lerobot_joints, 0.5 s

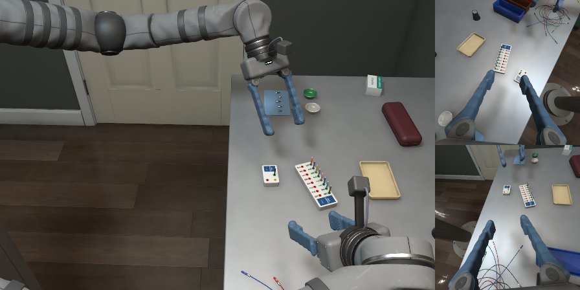R joints 56 29 -36 59 -122 110 -112, 650 -172 129, -3 75 -67, 100 4 1, 62. L joints 56 25 -40 66 -126 92 -86, 691 119 113, 17 -65 -74, -98 -19 -6, 62. Camera 387 -575 779, 15 70 -70, 98 -22 -1
{"right_j1.pos": 56.2, "right_j2.pos": 28.8, "right_j3.pos": -36.2, "right_j4.pos": 59.1, "right_j5.pos": -122.0, "right_j6.pos": 109.8, "right_j7.pos": -111.6, "right_grip.pos": 50, "left_j1.pos": 55.9, "left_j2.pos": 25.3, "left_j3.pos": -40.5, "left_j4.pos": 65.8, "left_j5.pos": -126.4, "left_j6.pos": 92.4, "left_j7.pos": -86.1, "left_grip.pos": 50}

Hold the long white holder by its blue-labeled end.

{"right_j1.pos": 63.5, "right_j2.pos": 22.7, "right_j3.pos": -43.8, "right_j4.pos": 45.7, "right_j5.pos": -125.5, "right_j6.pos": 110.1, "right_j7.pos": -118.6, "right_grip.pos": 50, "left_j1.pos": 64.4, "left_j2.pos": 16.5, "left_j3.pos": -47.9, "left_j4.pos": 47.8, "left_j5.pos": -129.2, "left_j6.pos": 91.8, "left_j7.pos": -94.7, "left_grip.pos": 50}
